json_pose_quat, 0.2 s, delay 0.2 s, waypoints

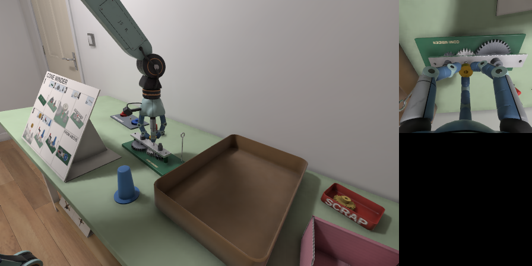R 464 -228 89, -1 0 -100, 72 69 -1, 21, tips 0 -18 146, 17 10 146, -16 9 146. Base. Camera 3 -645 403, 81 40 -43, 47 -88 8
{"arm": {"position": [0.464, -0.228, 0.089], "rotation": [0.005, -0.392, -0.920, 0.003], "gripper": 0.021, "thumb": [0.000, -0.018, 0.146], "index": [0.017, 0.010, 0.146], "middle": [-0.016, 0.009, 0.146]}, "base": [0.000, 0.000, 0.000]}

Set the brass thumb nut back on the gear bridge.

{"arm": {"position": [0.464, -0.229, 0.072], "rotation": [0.008, -0.392, -0.920, 0.005], "gripper": 0.006, "thumb": [0.000, -0.007, 0.141], "index": [0.001, 0.001, 0.137], "middle": [-0.001, 0.001, 0.138]}}
